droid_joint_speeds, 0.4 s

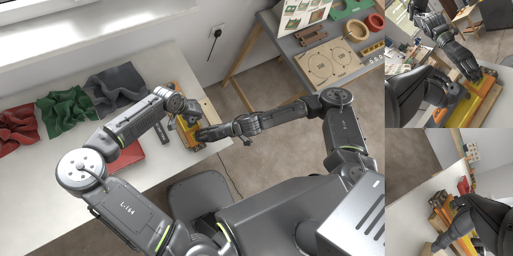R joints 66 45 -103 126 38 -36 -6, 369 -21 52, 39 8 -92, -12 99 3, 81, tips 13 -10 103, 18 92 103, 3 90 105, -11 90 102, -24 88 86. L joints 88 39 -104 103 114 -48 -51, 440 42 129, 0 0 -100, 20 98 0, 24, tips 13 -24 105, 19 -62 107, 3 -59 106, -10 -56 103, -23 -57 92. Torso joints 787. Base. Camera 244 231 866, 20 -23 -95, -36 -92 15

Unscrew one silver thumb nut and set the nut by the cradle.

[-0.03, 0.01, 0.00, 0.01, -0.04, 0.00, 0.01, 0.00, 0.000, 0.000, 0.000, 0.000, 0.000, 0.000, 0.000, 0.000, 0.000, 0.000, 0.000, 0.000, 0.000, 0.000, 0.000, 0.07, 0.05, -0.11, 0.34, -0.19, 0.18, 0.30, 0.77, 0.000, 0.000, 0.000, 0.000, 0.000, 0.000, 0.000, 0.001, 0.000, -0.001, 0.001, -0.002, 0.000, 0.000, 0.000, 0.007, 0.000, 0.000, 0.002]
